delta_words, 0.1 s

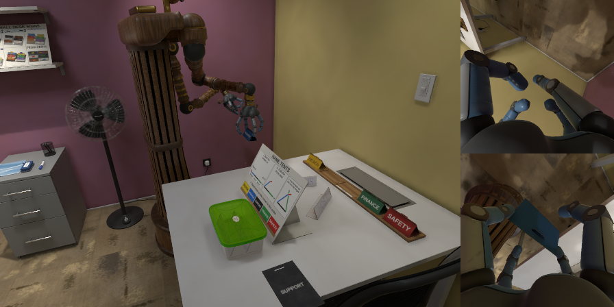R 102 641 1733, 0 100 0, 28 0 -96, 125, tips 0 -72 179, 69 0 179, 0 72 179, -68 0 178. L 24 659 2241, 46 80 -39, -86 51 1, 15, tips 0 0 179, 35 0 132, 0 -35 132, -34 0 132. Base. Camera 814, -2 42 91, 100 5 0

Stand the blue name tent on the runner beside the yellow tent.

R right 1 away 1 close 15t500502500i500500500m500496500r499500500 L down 1 away 1 open 1t500500500i500500500m500500500r500500501 B539488506
